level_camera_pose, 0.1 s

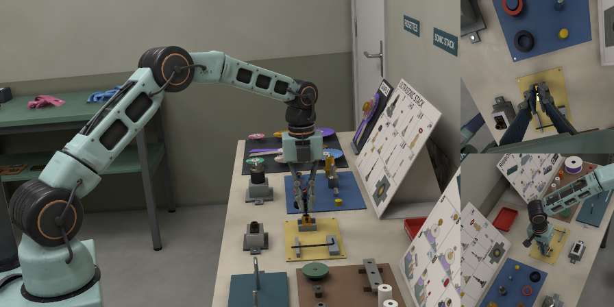R 131 589 1336, -1 100 0, 100 1 -6, 7. Base. Camera 646, -3 31 95, 100 10 0
R533647584499600500600501494007 B500500500

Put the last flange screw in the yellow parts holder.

R533648584499600500600501494000
